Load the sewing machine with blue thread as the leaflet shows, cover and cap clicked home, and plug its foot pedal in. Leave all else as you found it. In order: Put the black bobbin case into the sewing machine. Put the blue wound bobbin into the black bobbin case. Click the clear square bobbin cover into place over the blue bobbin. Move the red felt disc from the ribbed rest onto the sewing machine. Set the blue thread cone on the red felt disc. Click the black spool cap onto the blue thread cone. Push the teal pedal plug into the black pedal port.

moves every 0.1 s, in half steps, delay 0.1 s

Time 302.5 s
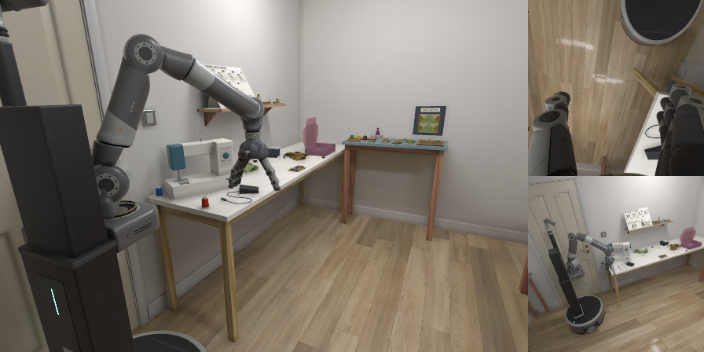C516 R488586519500600500409500540152t500408676i530590678m500590678r470590678e411471476

hold
Ri500503499r500503499
Ri500513494r500513494
Ri500520490r500520490
Ri500528482r500528482
Ri500522485r500522485
Ri500515489r500515489
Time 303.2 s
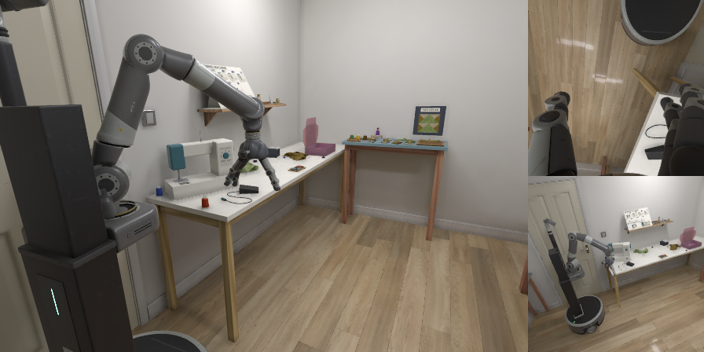C516 R488586519500600500409500540152t500408676i530609669m500590678r470609669e411471476

Ri500508494r500508494
hold
hold
R500496500
R500484500e500484500
R500466500e500466500
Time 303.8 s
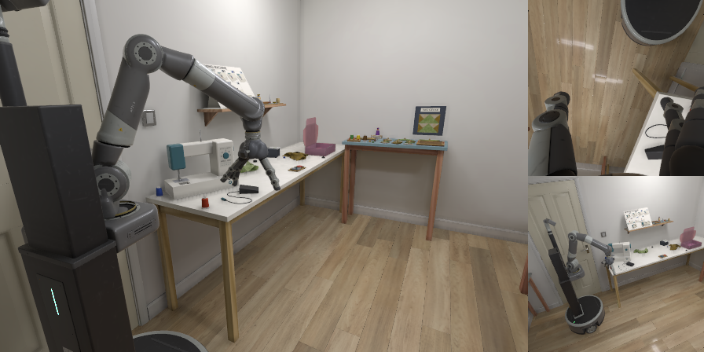C516 R488585519500600500409500540152t500407676i530625657m500590678r470625657e411471476

R500454500e498456499
R500448500e496456499
R500452500e498458499
R500458500e500460500
R500464500e502460501
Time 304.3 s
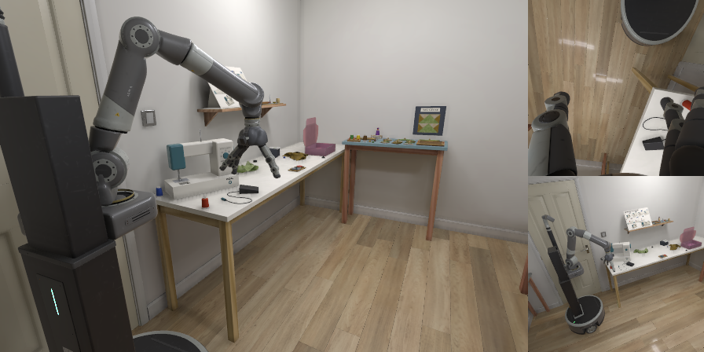C516 R488572519500600500409500540152t500407676i530625657m500590678r470625657e411460476

R500460500e500460500
R498460499e500460500
R498462499e500460500
R500472500e506462502
R500486500e506476502
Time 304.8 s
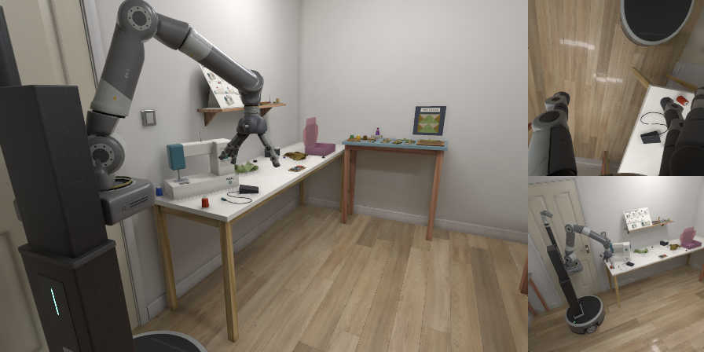C516 R488562519500600500409500540152t500407676i530625657m500590678r470625657e411449476

hold
R500500500
hold
hold
R502506487501504498500t500502500m500498500
R505514469502510497500t500511500m500489500
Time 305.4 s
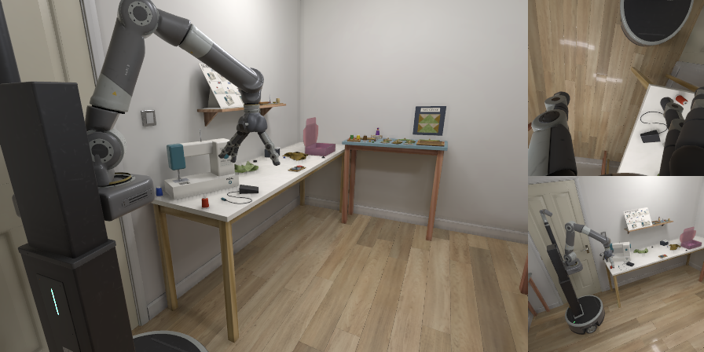C516 R488561519500600500409500540152t500407676i530625657m500590678r470625657e411446476

R509522447504516498500t500512500m500488500
R512530429505520496500t500511499m500489499
R516540410506524495500t500508499m500490499
R516546396507530493500t500507500m500489500
R518548390507532490500t500506500m500488500
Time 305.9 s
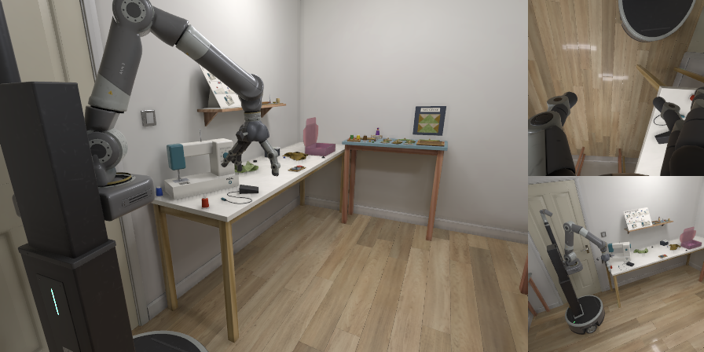C516 R491568503504600504416501555130t500421676i530625657m500575678r470625657e410445472

R518548390505532489500t500507500m500488500
R517548391504532491500t500507500m500488500
R517548394504530491500t500508500m500488500
R515544405504528491500t500508499m500488500
R514538416503526492500t500509500m500488498
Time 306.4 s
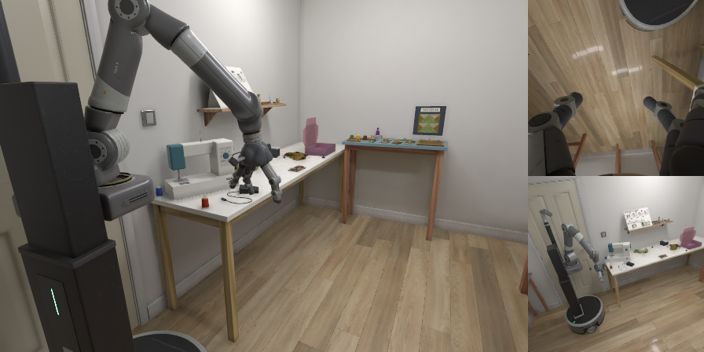C516 R495580476513599507435503576106t500430676i530625657m500559678r470625657e414446464

R510530431500520493500t500509500m500488493
R508524444500516493500t500510500m500488487
R507518460501512496500t500510500m500487485
R503512475500508497500t500510500m500489489
R502506487t500509498m500492494
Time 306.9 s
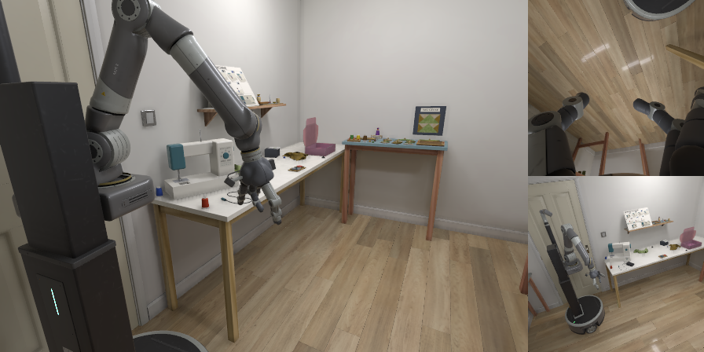C516 R498590456521598506452505588071t500443676i530625657m500537666r470625657e419448459

Rt500511492m500498498
R500498500t500512487m500497499
Rt500512484
Rt500512488
Rt500509494m500499500
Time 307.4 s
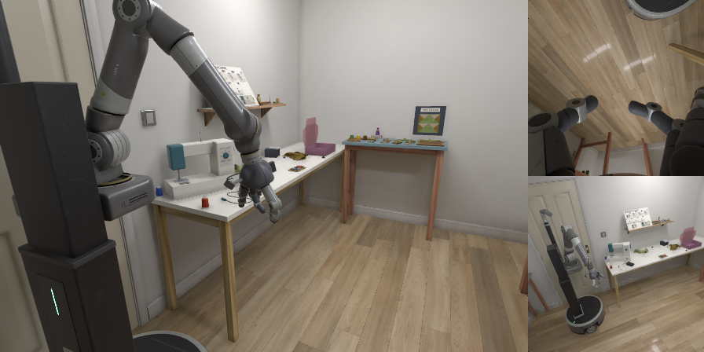C516 R499591454521598505454505589046t500460665i530625657m500529660r470625657e419449458

Rt500499504i500498502m500493498r500498502
Rt500495503i500499500m500500501r500499500 B500500499
Rt500499499m500501500 B500500494
Rt500502497i500501499r500501499 B501500486
Rt500503497 B502500477
